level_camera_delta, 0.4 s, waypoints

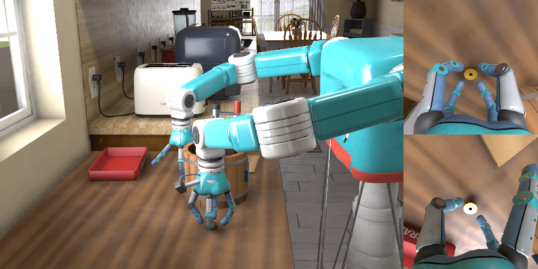R -70 509 1417, 1 100 1, -13 1 -99, 39, tips 0 -26 123, 95 0 109, 0 26 123, -96 0 109. L 11 509 1037, -1 100 0, -99 -1 14, 40, tips 0 27 123, 26 0 123, 0 -26 123, -26 0 123. Base. Camera 534, -1 28 96, 100 3 0

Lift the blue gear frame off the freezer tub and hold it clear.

R499432500499516501504t500498500i501500499m500500500r499500499 L501435501500512500523t500513500i514500501m500487500r487500500 B500500499
